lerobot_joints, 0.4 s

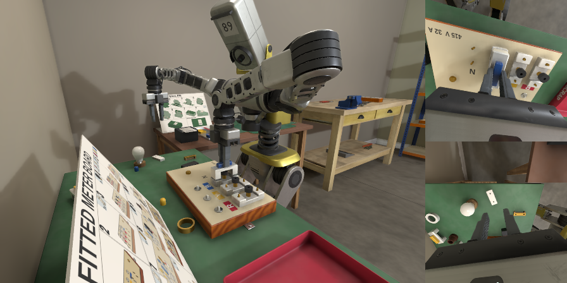R joints 126 64 -114 115 -73 92 125, 380 -279 1001, 0 -1 -100, -97 -24 0, 32. L joints 120 47 -120 140 -82 71 -93, 278 159 912, 0 1 -100, 0 100 1, 15. Torso joints 363. Base. Camera 622 705 1183, -46 -84 -29, -87 49 -2
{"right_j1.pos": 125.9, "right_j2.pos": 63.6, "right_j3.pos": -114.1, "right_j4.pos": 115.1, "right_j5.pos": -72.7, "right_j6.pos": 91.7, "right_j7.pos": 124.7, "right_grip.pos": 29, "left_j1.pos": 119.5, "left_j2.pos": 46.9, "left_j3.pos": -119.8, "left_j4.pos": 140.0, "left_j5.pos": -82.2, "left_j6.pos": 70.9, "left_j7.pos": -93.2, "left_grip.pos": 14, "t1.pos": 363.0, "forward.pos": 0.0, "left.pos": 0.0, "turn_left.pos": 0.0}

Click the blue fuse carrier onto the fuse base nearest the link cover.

{"right_j1.pos": 125.8, "right_j2.pos": 63.4, "right_j3.pos": -114.1, "right_j4.pos": 114.8, "right_j5.pos": -72.6, "right_j6.pos": 91.7, "right_j7.pos": 124.6, "right_grip.pos": 29, "left_j1.pos": 117.0, "left_j2.pos": 46.2, "left_j3.pos": -121.4, "left_j4.pos": 139.8, "left_j5.pos": -86.0, "left_j6.pos": 69.4, "left_j7.pos": -92.0, "left_grip.pos": 0, "t1.pos": 362.5, "forward.pos": 0.0, "left.pos": 0.0, "turn_left.pos": 0.0}
